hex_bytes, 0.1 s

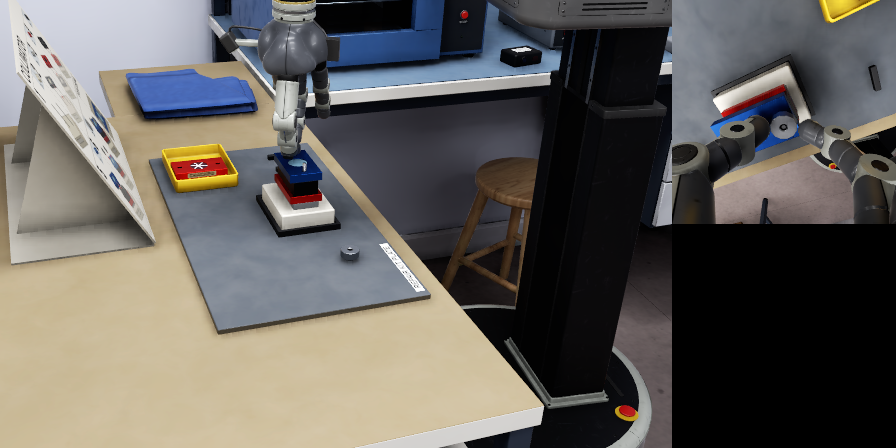R -47 497 1207, 0 100 -1, 14 1 99, 25, tips 0 -25 176, 30 112 167, 0 23 178, -30 112 167. Camera 1458, 2 47 88, 100 -3 0

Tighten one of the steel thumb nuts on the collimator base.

800800800800800800C738008008008008287DF8008008008008287DF
